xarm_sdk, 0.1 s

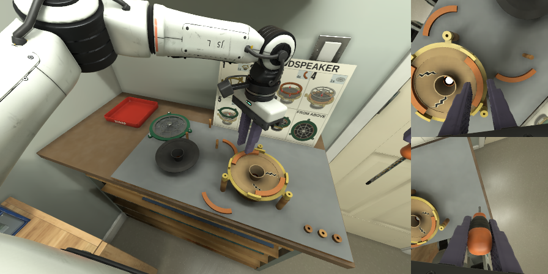R 416 -286 292, 0 0 -100, -48 -88 0, 29. L 481 -11 131, 0 0 -100, 75 66 0, 26. Base. Head 15 45. Camera 148 21 476, 68 18 -71, 26 -97 0
right.set_servo_cartesian([415.8, -286.5, 292.4, 179.8, -0.2, -28.5])
right.set_gripper_position(193)
left.set_servo_cartesian([480.8, -11.5, 130.9, 179.9, -0.1, 131.4])
left.set_gripper_position(172)
base.move(0.0, 0.0, 0.0)
head.move(15.1, 45.0)

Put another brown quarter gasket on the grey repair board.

right.set_servo_cartesian([416.0, -286.5, 292.5, 179.8, -0.2, -28.5])
right.set_gripper_position(127)
left.set_servo_cartesian([480.8, -11.5, 111.9, 179.8, -0.1, 131.8])
